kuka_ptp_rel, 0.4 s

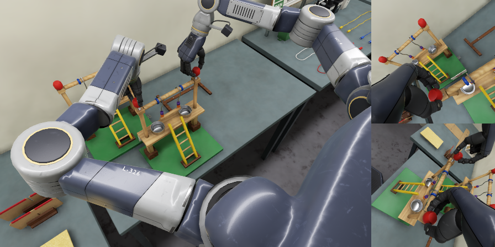R joints 20 92 -84 52 108 -84 -60, 587 -98 385, 1 -24 -97, -2 97 -24, 23, tips 15 27 124, 24 64 125, 6 65 125, -10 43 56, -22 42 51. L joints 32 102 -96 78 85 -71 49, 583 150 386, -24 0 -97, -97 -3 24, 22, tips 15 -27 125, 24 -62 126, 6 -66 125, -10 -43 56, -22 -42 51. Torso joints 816. Base. Camera 75 316 951, 48 -34 -81, -59 -81 -1

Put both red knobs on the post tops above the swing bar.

R: PTP_REL {A1 0.09, A2 -0.33, A3 0.01, A4 0.49, A5 -0.30, A6 0.30, A7 0.28}
R: GRIP(8.4)
L: PTP_REL {A1 0.25, A2 -0.38, A3 -0.08, A4 0.55, A5 -0.55, A6 0.60, A7 0.51}
L: GRIP(7.0)
